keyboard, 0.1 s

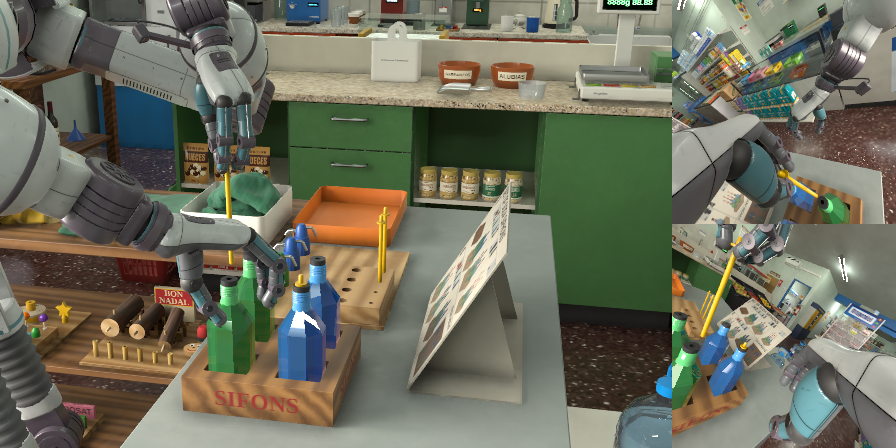R -129 488 1118, 29 95 12, 87 -32 37, 49, tips 22 23 153, 30 93 154, 6 93 154. L -167 332 1314, 2 100 0, -55 1 84, 10, tips 21 -41 153, 34 -70 155, 9 -73 154. Camera 743, 0 32 95, 100 -1 0

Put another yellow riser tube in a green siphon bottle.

L> f3 x10
